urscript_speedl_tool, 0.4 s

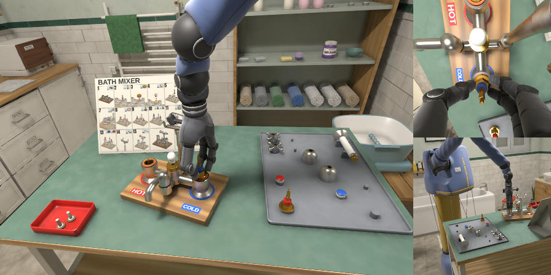R -46 438 527, -1 100 0, 51 0 86, 24, tips 0 -24 176, 15 23 178, -15 22 178. Base. Camera 552, -3 54 84, 100 6 0

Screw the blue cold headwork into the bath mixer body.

speedl(in_tool([0.000, 0.000, 0.000, 0.00, 0.00, 0.07]), a=5)
rq_move(246)
set_thumb([0.000, 0.020, -0.011])
set_index([0.000, -0.009, -0.007])
set_middle([0.000, -0.012, -0.010])
set_base([0.000, 0.000, 0.000])
